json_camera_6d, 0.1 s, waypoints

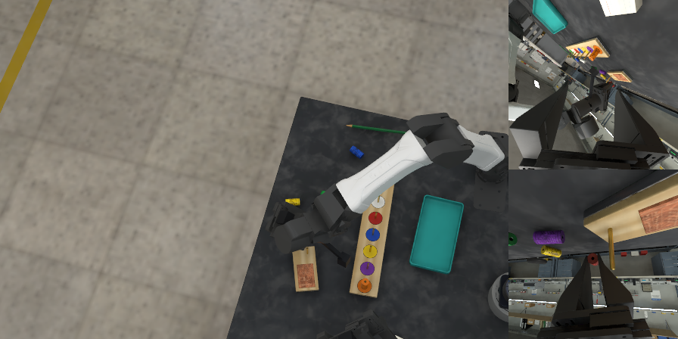R 74 140 1878, -53 0 85, -38 89 -24, 15. L 224 319 1692, 2 -58 82, -82 46 35, 75. Camera 1801, -7 -42 -91
{"right": {"position": [0.074, 0.140, 1.878], "rotation": [0.756, 0.450, 0.476, -0.380, 0.893, -0.241], "gripper": 0.015}, "left": {"position": [0.224, 0.319, 1.692], "rotation": [0.579, 0.673, 0.460, -0.815, 0.463, 0.348], "gripper": 0.075}}

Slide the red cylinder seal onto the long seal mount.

{"right": {"position": [0.092, 0.128, 1.865], "rotation": [0.864, 0.177, 0.471, -0.147, 0.984, -0.100], "gripper": 0.005}, "left": {"position": [0.225, 0.319, 1.693], "rotation": [0.580, 0.674, 0.456, -0.814, 0.462, 0.352], "gripper": 0.075}}
